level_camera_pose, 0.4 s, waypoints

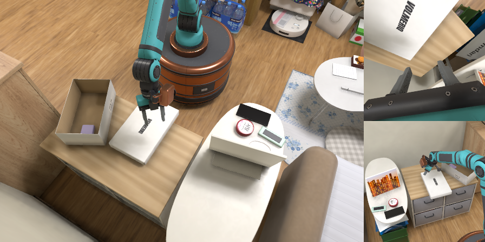R -112 857 510, 6 92 -39, 94 7 32, 61. Camera 1580, 0 86 51, 100 0 0
R472714378506592461594507532061

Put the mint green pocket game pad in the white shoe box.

R514713374508596472587506548061
